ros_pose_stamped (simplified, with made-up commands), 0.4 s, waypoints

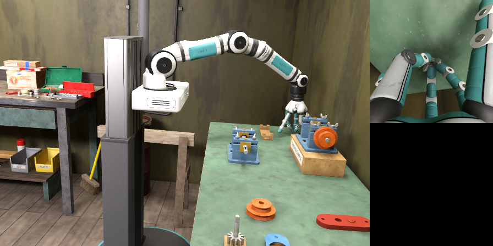R 712 309 31, 3 2 -100, -35 94 1, 12, tips 0 -14 146, 100 -33 140, 8 12 146, -8 11 146, -95 -31 143. Base. Camera 339 -1459 528, -11 96 -28, 99 12 4
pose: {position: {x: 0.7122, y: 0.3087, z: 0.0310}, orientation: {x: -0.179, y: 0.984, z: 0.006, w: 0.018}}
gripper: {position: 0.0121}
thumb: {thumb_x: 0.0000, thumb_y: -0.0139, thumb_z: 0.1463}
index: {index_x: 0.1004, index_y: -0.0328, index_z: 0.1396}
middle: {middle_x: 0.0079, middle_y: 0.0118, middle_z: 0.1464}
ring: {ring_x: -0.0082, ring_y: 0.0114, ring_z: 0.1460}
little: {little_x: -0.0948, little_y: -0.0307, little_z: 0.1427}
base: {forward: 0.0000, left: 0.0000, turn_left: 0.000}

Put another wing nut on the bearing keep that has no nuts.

pose: {position: {x: 0.6934, y: 0.2849, z: 0.0861}, orientation: {x: -0.168, y: 0.979, z: 0.031, w: 0.115}}
gripper: {position: 0.0000}
thumb: {thumb_x: 0.0000, thumb_y: -0.0053, thumb_z: 0.1418}
index: {index_x: 0.1002, index_y: -0.0327, index_z: 0.1401}
middle: {middle_x: 0.0037, middle_y: 0.0052, middle_z: 0.1425}
ring: {ring_x: -0.0045, ring_y: 0.0059, ring_z: 0.1425}
little: {little_x: -0.0897, little_y: -0.0294, little_z: 0.1451}
base: {forward: -0.0002, left: -0.0007, turn_left: 0.000}
